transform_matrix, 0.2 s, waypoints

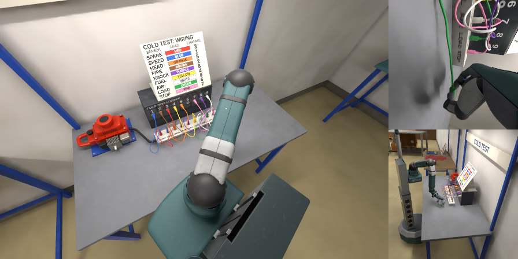R 247 -488 32, -26 -74 -62, 93 -36 4, 3, tips 19 33 106, 19 58 107, 6 45 62. Base. Head -46 54. Camera -9 120 849, 42 -42 -81, -71 -70 0
matrix: 0.251 0.932 -0.261 0.247 0.565 -0.360 -0.742 -0.488 -0.786 0.039 -0.617 0.032; gripper: 0.003; thumb: 0.019 0.033 0.106; index: 0.019 0.058 0.107; middle: 0.006 0.045 0.062
base: 0.000 0.000 0.000
head: -0.795 0.936

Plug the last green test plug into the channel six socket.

matrix: 0.251 0.932 -0.262 0.247 0.565 -0.361 -0.742 -0.488 -0.786 0.038 -0.617 0.051; gripper: 0.000; thumb: 0.020 0.038 0.103; index: 0.020 0.053 0.104; middle: 0.006 0.044 0.063
head: -0.794 0.936
